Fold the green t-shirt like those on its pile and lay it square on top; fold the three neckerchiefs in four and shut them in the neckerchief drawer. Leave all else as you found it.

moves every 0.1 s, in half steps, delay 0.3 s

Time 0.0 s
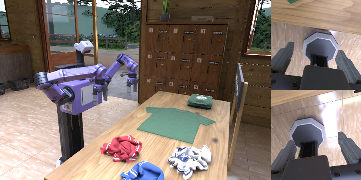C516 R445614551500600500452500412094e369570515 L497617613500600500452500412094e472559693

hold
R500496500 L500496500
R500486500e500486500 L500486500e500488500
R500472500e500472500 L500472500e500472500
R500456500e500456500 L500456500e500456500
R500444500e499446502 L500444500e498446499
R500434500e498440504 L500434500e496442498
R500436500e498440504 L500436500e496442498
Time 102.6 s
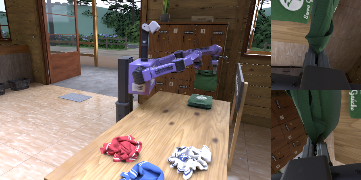C516 R648584686528577558467564431010e580553589 L683584669515598512541483590009e608549711

hold
hold
R498498499 L500498500
hold
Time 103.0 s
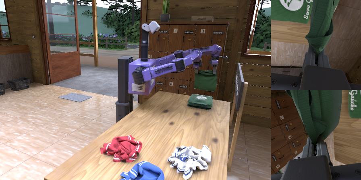C516 R648584686528577558467564431010e580553589 L683584669515598512541483590009e608549711

hold
hold
hold
hold
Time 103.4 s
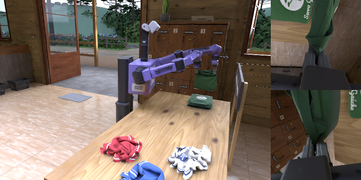C516 R648584686528577558467564431010e580553589 L683584669515598512541483590009e608549711

hold
hold
hold
hold
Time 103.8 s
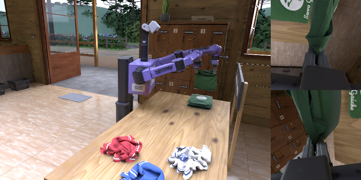C516 R648584686528577558467564431010e580553589 L683584669515598512541483590009e608549711

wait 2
R493504490 L493504490
R487510481 L488510479499500502500
R485514471500500500500 L483514470
R483516466499500502500 L481516465501500503500
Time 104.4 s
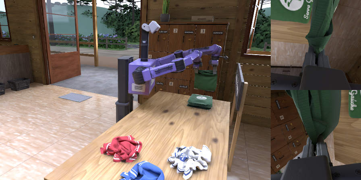C516 R648584686528577558467564431010e580553589 L683584669515598512541483590009e608549711

R483516466 L481516465
R482518467497498501500 L482518467
R483526470497500503500 L484526468499500502500
R485534471495500502500 L485534471
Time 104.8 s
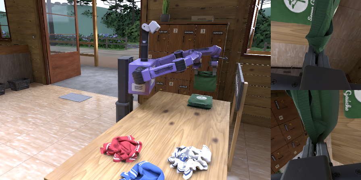C516 R645586681528577558467564431010e580552584 L680586665514598512541483590009e608549710

R485540471495500502500e501508470 L487540472501500503500
R487542470495500502500e503514470 L487544472
R487544472495500502500 L487544472501500503500
R487544472494500504500 L485544471
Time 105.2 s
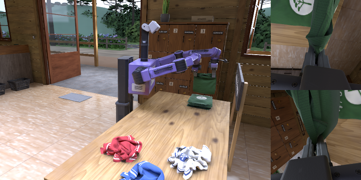C516 R642591676527579556466562429010e580552576 L677591659513598513541483590009e609550709

R485542471494500504500 L486542469e509520489
R484540468494500504500 L484540468501500503500
R483540466494500504500 L485540467500500504500
R483540466494500504500 L483540466
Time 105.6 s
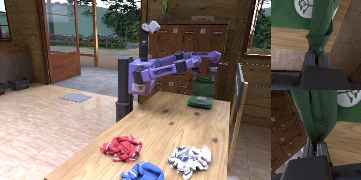C516 R640598672526581554465559427010e580554573 L675598655512598513541483589009e610552708

R483540466492500503500 L483540466500500504500
R485540467492500503500 L483540466
R485538467492500503500e497508477 L485538467501500503500
R485540467494500504500e496510474 L485540467501500503500
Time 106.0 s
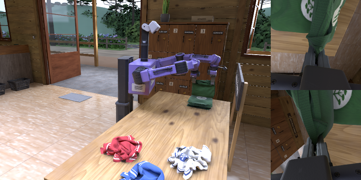C516 R638604667524583551464556425010e579554569 L673604650510598514541483589009e611555705

R483540466494500504500e496512474 L485540467503502503500
R483540466494500504500e497512477 L485540467
R483540466492500503500 L485540467501500503500
R485542467491500505500 L485542467
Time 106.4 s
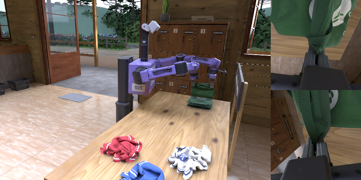C516 R635611661523585547464552423010e579555565 L670611645509599515542483589009e611557702

R484542468491500505500 L484542468
R484542468491500505500 L485542467
R484542468491500505500 L484542468
R486542467491500505500 L484542468e503522479
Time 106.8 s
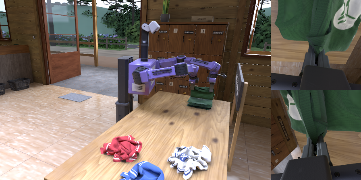C516 R632618655520588543462548421010e578557560 L667618639508598516542483589009e612560696

R484542468489500504500 L484540468e503524479
R486542469490500502500 L486540469e503528479
R488536474492500503500 L488536473e500520480
R489530480492500503500 L490530478e500518485
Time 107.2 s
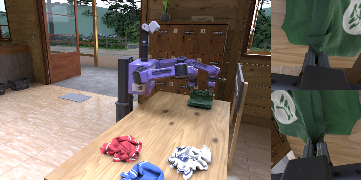C516 R630624651518590540461544419010e577557559 L665624634507598516542483589009e612562694

R492524483491500505500 L492526483e500510485
R493522486491500505500 L491522485e501512489
R493522486491500505500 L492522488
R492522488492500503500 L494522489
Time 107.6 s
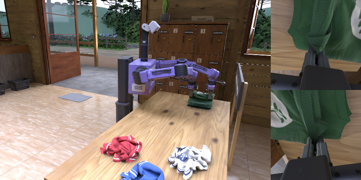C516 R628630646517592535461539417010e577558557 L663630630507598516542483589009e612566690

R495518491 L497516492
R498510495
hold
hold
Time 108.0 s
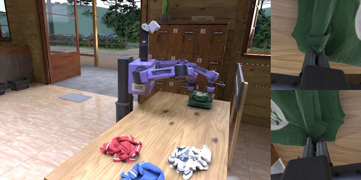C516 R627633645515594532460535415010e577558558 L662633628507598516542483589009e612568689

hold
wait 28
R499496497494500504510e503502508 L501494498497500503510
R498490495489500506520 L500486496492500503521
R496486489482500510500 L494484489489500506500
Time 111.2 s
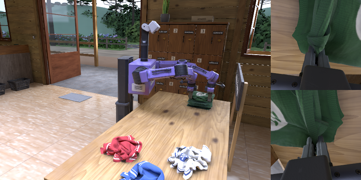C516 R627634644515594531460535415010e577558558 L662634628508598516542483589009e612568689

R490486482477500511528 L489486480486500507528
R486490474474500512500 L486492474486500507500
R486492469475500511509 L486492469487500505508
R489482475 L489482475
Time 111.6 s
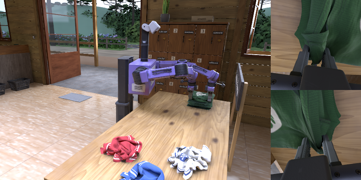C516 R626632643511597523459526413057e578557561 L661632626505599511542488590057e612568690

R495464487492500503505e495480502 L493464486495500502505
R499436502500500500500e491474496 L500436500497500503500
R503412512505500498504e487468494 L503412512497500503505
R508396517509500495500e485462495 L509396519495500502500
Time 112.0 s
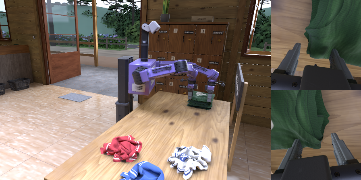C516 R624630639507599514458515411071e578553563 L659630622503600505543494590070e612568690

R511388520511500496505e484464497 L510390522495500502504
R510386522511500496500e483464499 L510386522495500502500
R508392521511500496500e484466501 L508392521495500502500
R506422516 L507422514
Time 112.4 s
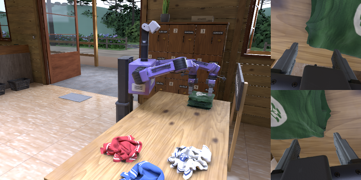C516 R625614641508598517458519411080e575547562 L660614624501600502543497590079e611560692

L503458508
R501484503
hold
hold
